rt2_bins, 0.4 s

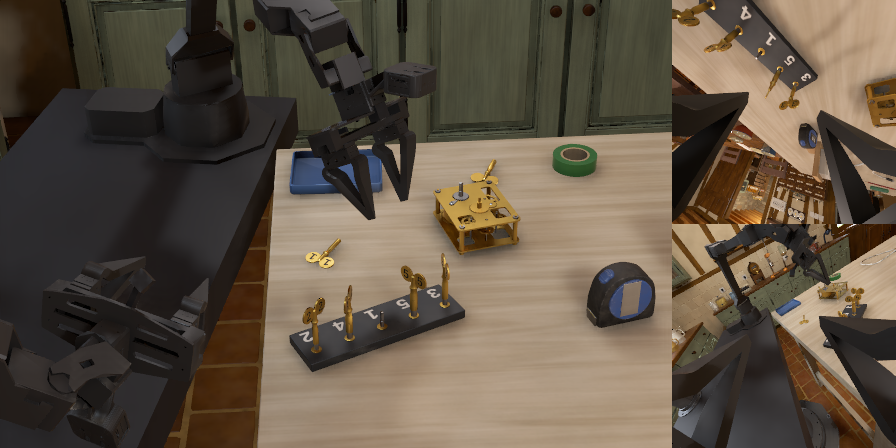R 237 -220 191, 17 98 -12, 97 -19 -17, 66. L 412 35 137, 38 -34 -86, 43 89 -16, 66. Camera 570 -1037 804, -17 82 -54, 98 17 -4

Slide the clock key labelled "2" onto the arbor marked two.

0 128 128 128 128 128 128 0 131 132 127 119 137 124 1
